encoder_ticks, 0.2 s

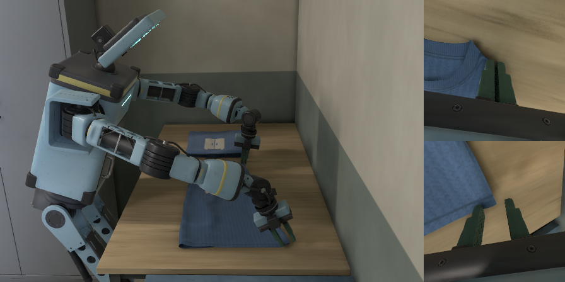R joints 100 36 -108 56 84 -40 -61, 698 -362 31, 46 0 -89, 89 -3 46, 30. L joints 95 31 -90 55 88 -84 -67, 583 297 27, -17 0 -99, 99 -2 -17, 2. Torso joints 457. Base. Camera 529 -1630 831, -4 94 -34, 100 3 -3
3189,2461,821,2681,2999,1589,1353,30,3123,2396,1019,2668,3050,1091,1284,2,457,0,0,2048

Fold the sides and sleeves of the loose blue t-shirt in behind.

3215,2461,836,2680,3030,1525,1322,34,3123,2396,1019,2667,3051,1091,1284,2,458,0,0,2048
